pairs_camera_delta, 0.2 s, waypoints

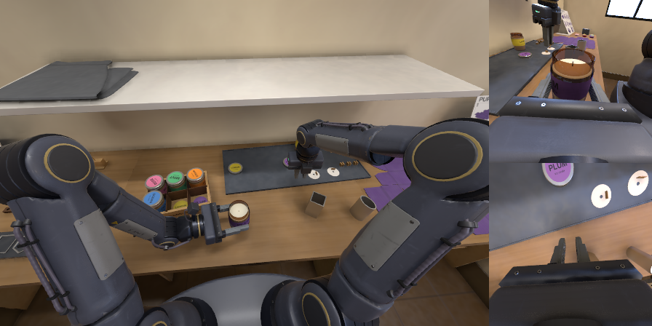R 217 47 690, 10 59 80, 99 -2 -11, 20. L -10 172 569, 95 -11 30, 29 69 -66, 66. Base. Head -8 46. Camera 635, 0 -69 -73

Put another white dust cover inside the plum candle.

R: position x=+74 y=-20 z=+60 rotation rx=-5.8 ry=-10.1 rz=-6.2 | L: position x=-1 y=+0 z=-1 rotation rx=+0.0 ry=+0.5 rz=+0.0 grip=-10 | base forward=+0 left=+0 turn_left=+0.0 | head pan=+0.1 tilt=+0.0
